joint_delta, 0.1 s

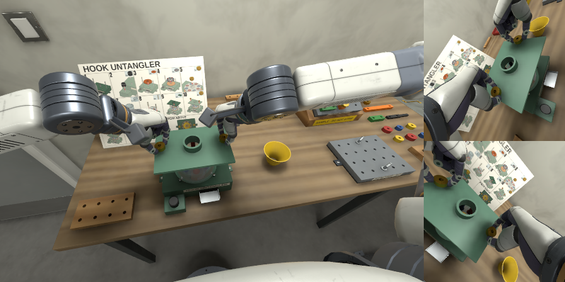R joints 112 48 -102 136 67 -74 80, 439 -109 174, 0 0 -100, 97 23 0, 10, tips 17 30 124, 16 66 126, 6 45 62, -10 43 56, -22 42 51. L joints 90 47 -78 131 71 -72 46, 438 72 175, 0 0 -100, -76 65 0, 10, tips 15 -30 124, 15 -66 125, 7 -45 63, -10 -43 56, -22 -42 51. Torso joints 665. Base. Head -10 49. Camera 129 -12 524, 65 -12 -75, -18 -98 0

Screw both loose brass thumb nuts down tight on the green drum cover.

R505555500529513530429503t498496500i500502500m500500500r500500500l501500501 L506499500551474461590504t501505501i501499500m500500500r500501500l500500500 B500500500 E499500
